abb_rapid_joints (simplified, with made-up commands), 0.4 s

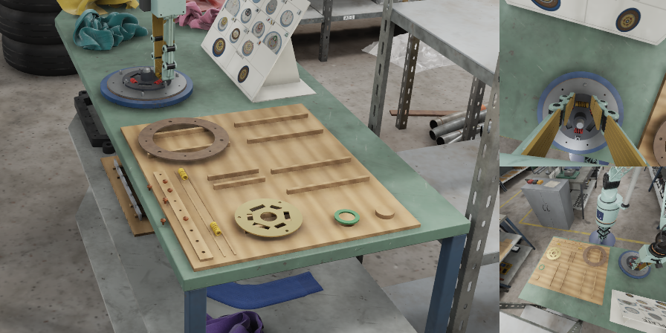R joints -63 47 96 0 38 16, 405 736 59, 0 0 -100, 73 -68 0, 43. Torso joints 164. Base. Camera 1235 -1117 919, -26 83 -50, 95 32 4
MoveAbsJ [-63.0,46.9,95.6,0.0,37.7,16.0], v10, fine, tool0;
g_MoveTo 42.8;
Set_torso [164.0];
Set_base [0.0,0.0,0.0];

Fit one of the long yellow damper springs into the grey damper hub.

MoveAbsJ [-63.0,46.4,95.6,0.0,38.2,16.0], v10, fine, tool0;
